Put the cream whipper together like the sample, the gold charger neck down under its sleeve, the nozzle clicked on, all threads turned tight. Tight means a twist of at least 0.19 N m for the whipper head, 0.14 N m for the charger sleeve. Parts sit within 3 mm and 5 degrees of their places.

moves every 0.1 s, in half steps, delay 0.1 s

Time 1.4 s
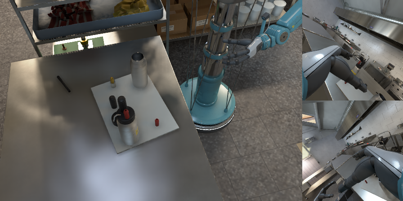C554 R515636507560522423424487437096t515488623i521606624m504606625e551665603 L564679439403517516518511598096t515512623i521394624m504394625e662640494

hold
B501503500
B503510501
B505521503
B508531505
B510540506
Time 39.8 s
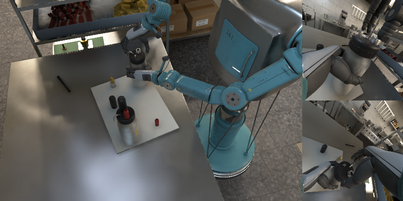C554 R476705471501600500400501497079t515500624i524594625m506593625e497630537 L476736474475543587596499528073t516493625i522401626m505410626e572703402

R498518502498424502500
R496536502498454502500
R496544500500478500500
R498540500
R500524500
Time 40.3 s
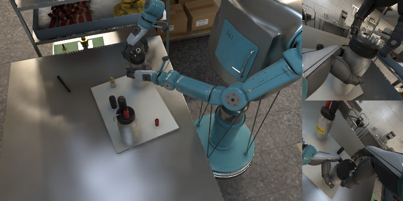C554 R476712471500600500414500449079t515500624i524594625m506593625e504639553 L476736474475543587596499528073t516493625i522401626m505410626e572704402

hold
Lt500468496i500509502m499513499
hold
Rt500503500i500497500m500497500
Rt500506500i500494500m500495500
hold
Rt500505500i500495500m500495500
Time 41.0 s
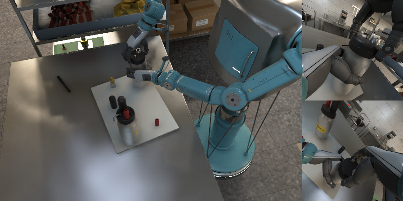C554 R476714471500600500414500449073t515502624i524591625m506590625e504640552 L476736474475543587596499528073t516493625i522401626m505410626e572704402

Rt500501500i500495500m500495500
Ri500499500m500495500
Rt500507500i500497500m500498499
Rt501520499i499492500m500493499
Rt502531497i499486500m500488498
Rt502532495i499485499m500485497
R498500500500504500500t502532495i499483499m500484497
R498502500500516500500
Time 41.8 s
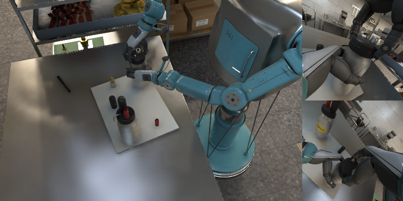C554 R476714471500600500414500449064t515508624i524586625m506586625e504640552 L476736474475543587596500528073t516493625i522401626m505410626e572704402

R498502500500534498500
R498504500500564498500t502532495
R498504500500592498500
R498504500502604498500
R498504500502606500500
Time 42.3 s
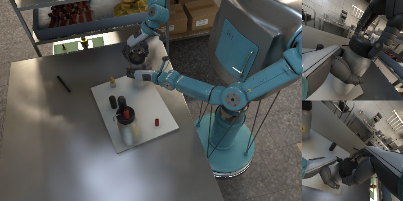C554 R476714471500600499400500492063t515508624i525585625m507586625e498641543 L476736474475543587596499528073t516493625i522401626m505410626e572703402

R500504502502606500500
R500504502502606498500e479504411
R500504502502608498500e485482413
R502502502502608498500e493470422 Le502502500
R502502502500606498500e498478440 Lt498468495
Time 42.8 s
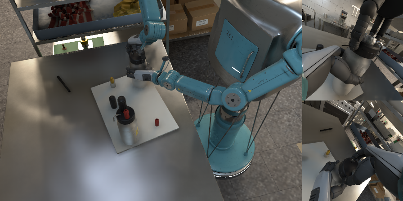C554 R476715471500600500438500579063t515507624i525585625m507586625e491642519 L476736474475543587596500528073t516493625i522400626m505410626e572705402

R500502502500606500500e500492452
R500502500500606500500
R500502498500606498500e499520484
R500502500500606498500
R502502500500606500500
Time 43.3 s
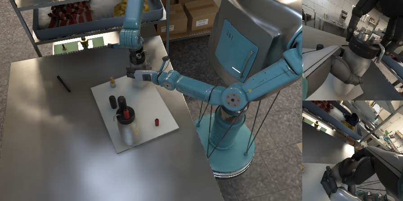C554 R476715471500600500533500594063t515508624i525585625m507586625e490641508 L476736474475543587596500528073t516493625i522401626m505410626e572704402

R502502500500604500500
R500500500500602500500
R500500500500588500500
R500500498500572500500e503500538
R502500498498556500500t506532495i497484498
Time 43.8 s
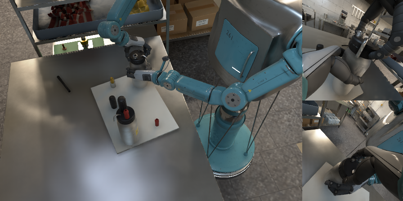C554 R476715471500600500595500530063t513508624i525585626m507586625e490646515 L476736474475543587596499528073t516494625i522401626m505411626e572704402

R500500498498542500500 L500510498498498500500
R498500496500524500500t510532495m498483497
R498500496 L498510498
Rt514532495i496484499 Lt502468496
hold
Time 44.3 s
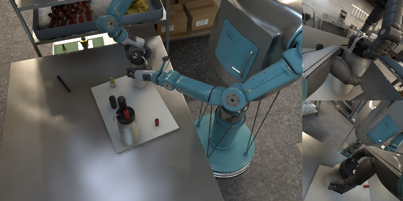C554 R476715471501600501600499499063t510508624i526585625m508587625e491646520 L476736474476543587596499527073t514494624i522400626m505412626e572704401

Rt510524497i496488499m498487498
Rt503508500i499496500m499495500
R498498498t499499500i501500500m500501500 L498508498
Rt499499500i501501500
Rt500499500i500502500m500502500 Lt503468496m499511499
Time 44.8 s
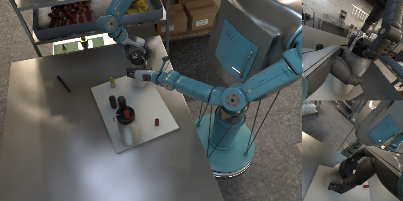C554 R476715471501600500600499499066t510507624i526586625m508588625e491646520 L476736474476543587596499527073t514494624i522400626m505412626e572704401

Rt500499500i499502500m500502500
R498498500t501494500i499505500m500505500
R498492502t503489500i498509500m499509500
R500482502t504492500i498507500m499506500
R500464500t503497500m499502500
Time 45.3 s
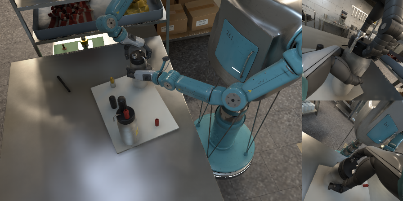C554 R476714471500600500600500498079t511500624i526593625m508594626e491645520 L476736474475543587596500528073t515494624i522400626m505412627e572704402

R498450500498504500500t502501500
R492452504494516498500
R484462507490530496500
R472478509484548491500t501500500
R466494511480564487500
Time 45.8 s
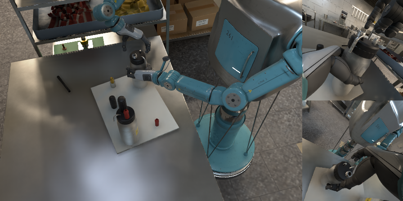C554 R475703471501600496599498487084t514497624i524596625m507596626e492641526 L476736474475543587596500528073t515494624i522400626m505412627e572704403

R464504513479572483500
R463510515479574479500
R464516513479574475500e522524555
R466522511481574473500
R470528511483572471500
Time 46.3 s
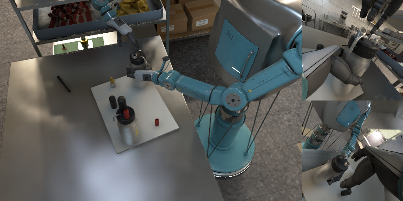C554 R466703474509596474569475432084t515497624i524596625m507596626e497647540 L476736474475543586596500528073t516494624i522400626m505412627e573704403

R472532511485570467500
R472534509485568463500
R472536509485568461500
R472538509488566458500
R470542511488564456500
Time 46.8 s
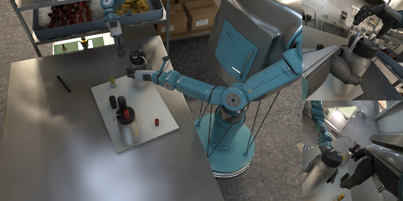C554 R458711476514587453502453412084t515497624i524596625m507596626e503655551 L476736474475543586596500528073t516494624i522400626m505412627e573704403

R464552513490562454500 Lt503467495i499510502
R462560513490560450500
R460564513490558446500
R458566512490556444500
R458566512490552444500
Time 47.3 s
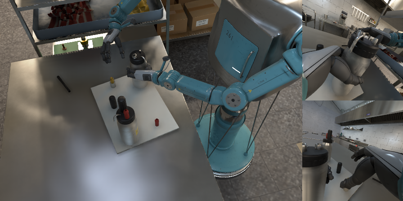C554 R448725478520573435434461435084t515497624i524596625m507596626e506663553 L476737474475543586596500528072t516493624i521401626m505411627e573704403

R462566509492548444500
R470560499494538452500
R480552489497528464500
R491536484499516480500
R499522484500506492500
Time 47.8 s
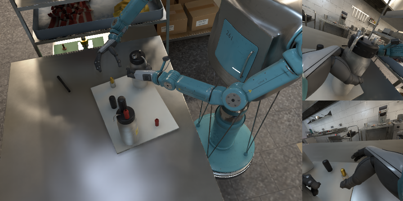C554 R440741479523558422405497470084t515497624i524596625m507596626e503671544 L476737474474544586596501528072t516493624i521401626m505411627e573704403

hold
Lt502469496i500510502m499512498
R500500500
hold
R500500498t500504500i500497500m500498500
R500504494t500506500i500495500m500495500
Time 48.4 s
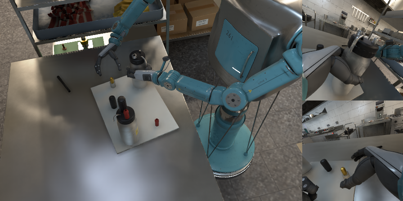C554 R440744477523557421404500472084t515497624i524596625m507596626e503673542 L476737474474543586596500528072t516493624i521401626m505411626e573704403

R500506488t500506500
R505512480t500506500i500495500m500495500
R507516474t500506500i500495500m500495500
R507520472t500506500i500495500m500495500
R507520474t500505500i500495500m500495500
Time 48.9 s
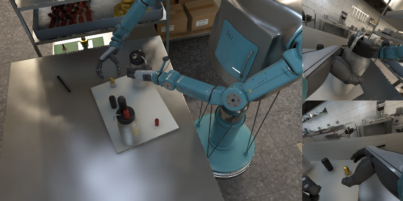C554 R441746472523557421404500472067t515507624i524588625m507589626e503675540 L476737474474543586596500528072t516492624i521401626m505411626e573704403

R507516478t500505500i500495500m500495500
R505510486t500505500i500495500m500495500e497504486
Rt500504500i500495500m500495500
Rt500504500i500495500m500495500
Rt500504500i500495500m500495500
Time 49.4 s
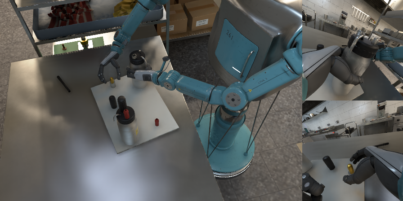C554 R442749468523557421404500472052t515514624i524581625m507581626e502677536 L476737474474543586596500528072t516492624i521401626m505411626e573704403

Rt500504500i500495500m500494500
R498500500t500504500i500495500m500494500
Rt500504500i500495500m500494500
Ri500495500m500494500
Rt500504500i500495500m500494500
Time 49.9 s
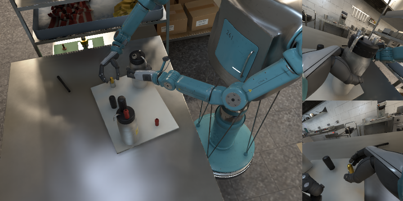C554 R442749468523557421404500472038t515519624i524573625m507572626e502677536 L476737474474543586596500528072t516492624i521401626m505411626e573704403

Rt500504500i500495500m500494500
Rt500504500i500495500m500494500
Rt500504500i500495500m500494500
Rt500504500i500495500m500494500
Rt500504500i500495500m500494500
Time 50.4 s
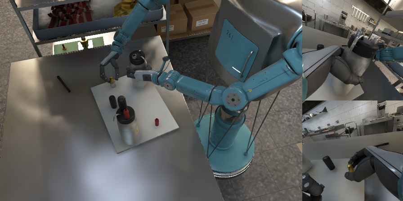C554 R442749468523557421404500472025t515525624i524565625m507563626e502677536 L476737474474543586596500528072t516492624i521401626m505411626e573704403

Rt500504500i500495500m500494500
Rt500504500i500494500m500499499
Rt500505500i500494500
Rt499500500i500494500
Rt500499500i500494500
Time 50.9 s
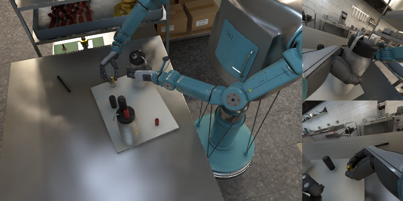C554 R442749468523557421404500472014t516529625i524557626m507561625e502677536 L476737474474543586596500528072t516492624i521401626m505411626e573704403

Rt500503499i499498499
Rt501510498i499498499m499497499
R500500500t501515496i498497498m499495498
R500494500t502515496i498494497m499493497
R500484500t501513496
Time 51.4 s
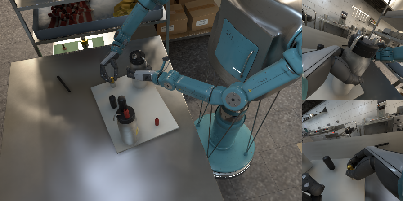C554 R442749468523557421404500472011t515532624i524556626m506560625e502677536 L476737474474543586596500528072t516492624i521401626m505411626e573704403

R500468500t501512497i499493497
R500454500 Lt501469496
R502442502i499493498
R506434502
R518426503498500502500
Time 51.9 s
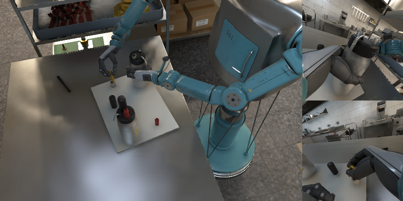C554 R442738468523558421404500472006t516534624i523552624m506560625e502670542 L476737474474543586596500528072t516492625i521401626m505411626e573704403

R528418501498502502500t499507498i500500501m500492497
R540412501500506500500t499508497i500500501
R548408502500510500500t498509497i500499500m500491497
R552408502500514500500t498510497i499497499
R554408502500516498500m500490496
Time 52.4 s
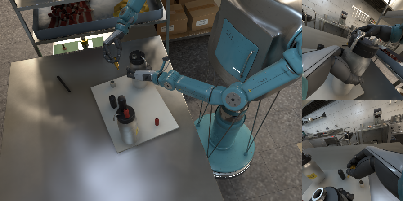C554 R452714469517558420402499479002t516537623i523550625m506557625e508655558 L476737474474543586596500528072t516492625i521401626m505411626e573704403

R560414500498516498500t501506498i499496498m500497499
R566422498498514498500t502505498
R568436498500508498500t500497503i501500501m500501503
R564452498500504500500t500497503
R548480498t500499502m500499502
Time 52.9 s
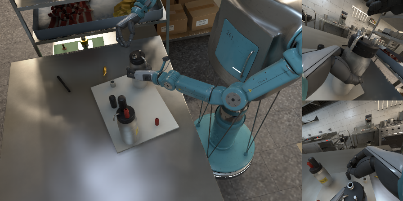C554 R468693469507558419400500492000t515540623i524551625m506552624e521648571 L476737474474543586596500528072t516492625i521401626m505411626e572704403

R528502499498500500500t501504501
R512512498t501505499i499498499m500499499
R504514500t501510497i499496498m500496498
R500512500t501510496i499495498m500495498
Rt501503499i500498500m500498500
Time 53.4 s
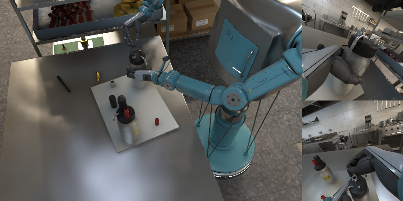C554 R474694469506557418400500492000t515542624i524550625m506551625e525648573 L476737474474543586596500528072t516492625i521401626m505411626e573704403

hold
Ri499498499
Ri499498499
Rt500503499
hold
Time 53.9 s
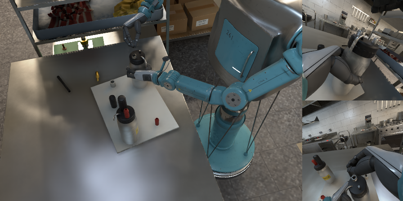C554 R474694469506557418400500492000t515542624i524550625m506551625e524648573 L476737474474543586596500528072t516492625i521401626m505411626e573704403

hold
hold
R488506502506500500500
R474514505512500500500t500499500i500503500m500503500
R452528510524500501500t500486501i503515502m501516501
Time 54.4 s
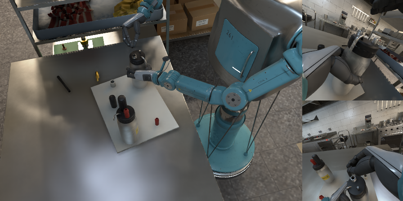C554 R472695469506559420400500492000t515542624i524550625m506551625e524648573 L476737474474543586596500528072t516492625i521401626m505411626e573704403

R431540514534500503500t500475501i501525501m500526501
R421550515542498506500t500475500i500524500m500525500
R417558519550496506500t500483499i498517498e440482446
R419566521556492508500
R423568523558490510500
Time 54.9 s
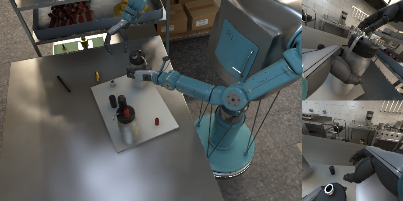C554 R453709474505584446401499489049t515515625i524578625m506579625e512646563 L476737474474543586596500528072t516492625i521401626m505411626e573704403

R427572525554490508500i500501500m500501500
R427574527544490506500e456512434
R429574531528494503500e466526443
R429574535516498503500e474536449
R431576537508500502500e480544451
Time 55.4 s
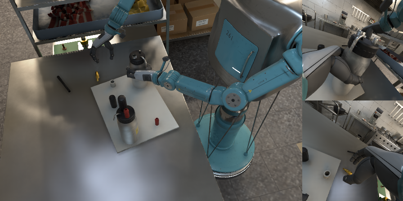C554 R433729483504598482402500481052t515513624i524580625m506580625e499647545 L476737474474543586596500528072t516492625i521401626m505411626e573704403

R435578536504500502500
R445572528504500502500
R459562521
R478546511
R490530504
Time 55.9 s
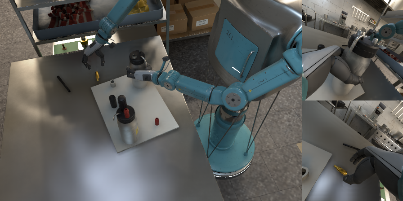C554 R419748490503599486402501481052t515513624i524580625m506580625e495659531 L476737474474543586596500528072t516492625i521401626m505411626e573704403

R496516500
hold
hold
hold
R500506496t500506500i500495500m500495500 Lt500469495
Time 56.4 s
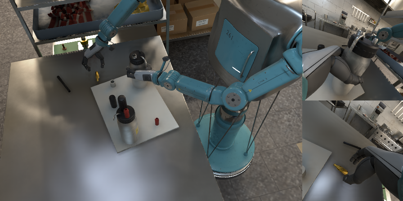C554 R419751490503599486402500481052t515513624i524580625m506580625e495663529 L476737474474543586596500528072t516492625i521401626m505411626e573704403

R500512494
R500522492502500500500i500495500m500495500
R500530492t500504500i500495500m500495500
R500534494t500504500i500495500m500495500
R500534494t500504500i500495500m500495500
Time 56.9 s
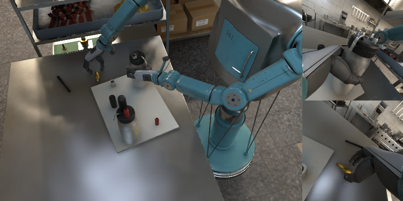C554 R419756489503599487402500481039t515520624i524573625m506573625e495667526 L476737474474543586596500528071t516492624i521401626m505411626e573704403

R500526498t500504500i500495500m500495500
R500516498t500504500i500496500m500495500
R500508500t500504500i500495500m500495500
Rt500504500i500495500m500495500
Rt500505500i500495500m500495500
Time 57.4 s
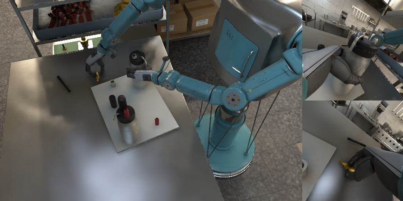C554 R419760488503599487402500481026t515525624i524566625m506566625e496672522 L476737474474543586596500528071t516492624i521401626m505410626e573704403

Rt500505500i500495500m500495500
Rt500505500i500495500m500495500
Rt500505500i500495500m500495500
Rt499500500i500499500m500497500
Rt500505498i499498499m500498499
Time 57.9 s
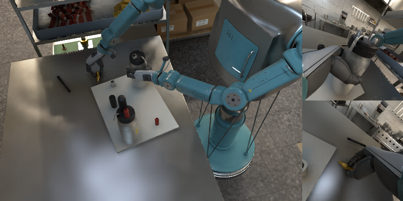C554 R419760488502599487402500481015t515530625i524560626m506559626e496672522 L476737474474543586596500528071t516492624i521401626m505410626e573704403

R500502500t501511497i499496499m500497498
R500494500t501515495i499494498m500495497
R498482500t501513496
R498464500t501513496i499493497m499493497
R502450500
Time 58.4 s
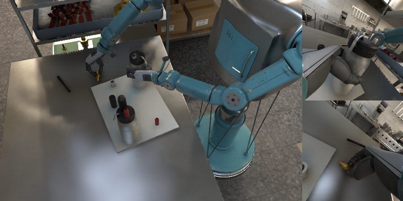C554 R419758488503599487402500481013t515532624i524559625m507559625e496670523 L476737474474543586596500528071t516492624i521401626m505410626e573704403

R506440498498496504500
R512436496498490510500
R524442493497482518500
R534450487495472526500e531496581
R543452486495464532500e543518588
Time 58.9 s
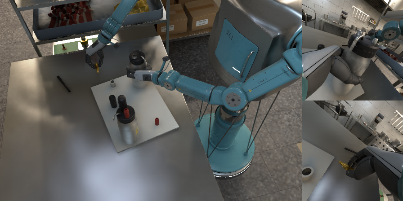C554 R422742487494599485405490471012t515532624i524559625m506559625e496658535 L476737474475543586596500528071t516492624i521401626m505410626e573704403

R549448486497460540500e551524584
R555444480498454548500
R559440480502450554500
R561438482506450556500
R557438482510454554500
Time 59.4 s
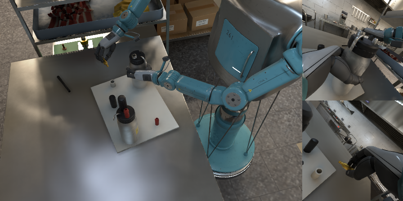C554 R435726482461589476436455438012t515532624i524559625m506559625e510664557 L476737474475543586596500528071t516492624i521401626m505410626e573704403

R555442484514458553500
R557442484518460557500
R559436484522460561500
R561436482526464563500
R563438480528468563500
